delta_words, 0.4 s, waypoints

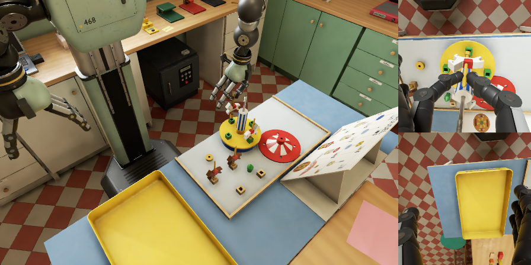R -337 415 355, 0 100 0, 78 0 62, 126, tips 0 -75 145, 23 74 147, 0 74 147, -23 74 147. L 122 617 715, -7 100 -4, 85 8 53, 2, tips 0 11 145, 23 -87 140, 0 -9 147, -23 -87 140. Base. Camera 811, -1 76 65, 100 2 0

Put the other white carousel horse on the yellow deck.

R right 0 tipaway 0t500500500i500500500m500500500r500500500 L down 10 tipaway 1 tipright 1 close 2t500496499i500500500m500508497r500500500 B500501500
